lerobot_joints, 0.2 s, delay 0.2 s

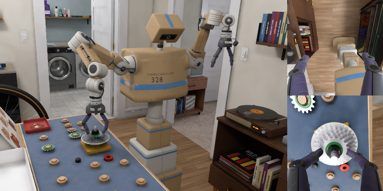R joints -13 122 -11 115 -53 18 48, 270 -520 962, 0 0 -100, 28 96 0, 58, tips 0 -38 146, 0 37 147. L joints 162 -3 -146 73 -81 82 -138, 361 192 1273, 0 0 -100, 0 -100 0, 126, tips 0 75 146, 0 -74 147. Torso joints 516. Base. Camera 1430 -945 1540, -82 49 -30, 50 87 5
{"right_j1.pos": -12.7, "right_j2.pos": 122.4, "right_j3.pos": -10.7, "right_j4.pos": 114.9, "right_j5.pos": -53.1, "right_j6.pos": 18.0, "right_j7.pos": 48.1, "right_grip.pos": 46, "right_thumb_x.pos": 0.0, "right_thumb_y.pos": -37.6, "right_thumb_z.pos": 145.9, "right_index_x.pos": 0.0, "right_index_y.pos": 37.0, "right_index_z.pos": 146.7, "left_j1.pos": 161.8, "left_j2.pos": -3.1, "left_j3.pos": -146.2, "left_j4.pos": 73.3, "left_j5.pos": -81.0, "left_j6.pos": 81.8, "left_j7.pos": -137.8, "left_grip.pos": 100, "left_thumb_x.pos": 0.0, "left_thumb_y.pos": 74.5, "left_thumb_z.pos": 146.0, "left_index_x.pos": 0.0, "left_index_y.pos": -74.0, "left_index_z.pos": 146.6, "t1.pos": 515.9, "forward.pos": 0.0, "left.pos": 0.0, "turn_left.pos": 0.0}

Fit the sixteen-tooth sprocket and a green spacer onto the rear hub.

{"right_j1.pos": -4.5, "right_j2.pos": 126.5, "right_j3.pos": -12.1, "right_j4.pos": 115.6, "right_j5.pos": -57.0, "right_j6.pos": 24.7, "right_j7.pos": 48.3, "right_grip.pos": 54, "right_thumb_x.pos": 0.0, "right_thumb_y.pos": -41.9, "right_thumb_z.pos": 145.9, "right_index_x.pos": 0.0, "right_index_y.pos": 42.4, "right_index_z.pos": 146.7, "left_j1.pos": 161.8, "left_j2.pos": -3.0, "left_j3.pos": -146.1, "left_j4.pos": 73.4, "left_j5.pos": -81.0, "left_j6.pos": 81.7, "left_j7.pos": -137.8, "left_grip.pos": 100, "left_thumb_x.pos": 0.0, "left_thumb_y.pos": 74.5, "left_thumb_z.pos": 146.0, "left_index_x.pos": 0.0, "left_index_y.pos": -74.0, "left_index_z.pos": 146.6, "t1.pos": 515.9, "forward.pos": 0.0, "left.pos": -0.1, "turn_left.pos": 0.0}
